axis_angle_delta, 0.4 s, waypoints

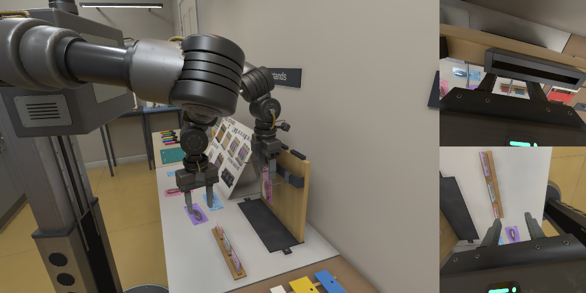R 379 -138 151, 0 0 -100, -91 -42 0, 50. L 595 -31 198, 5 1 -100, 28 -96 0, 57. Base. Camera 448 -710 543, 0 94 -34, 100 -2 -5

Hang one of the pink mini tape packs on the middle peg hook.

right position: 0.0 0.0 0.0
left position: 0.2 0.0 0.0; rotation: 0.30 -0.94 -0.17 0.3; gripper: 5.1
base: 0.0 0.0 0.0
